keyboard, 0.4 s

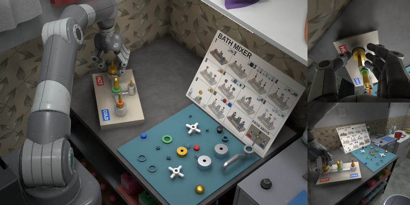R -166 1246 1460, 6 100 -1, 99 -6 -11, 42, tips 0 -34 176, 30 31 178, 0 31 178, -30 30 178. Base. Camera 1343, 0 71 71, 100 0 0

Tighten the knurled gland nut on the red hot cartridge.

> x20 thumb 0 -1 0 index 0 -5 0 middle 0 2 0 ring 0 -6 0
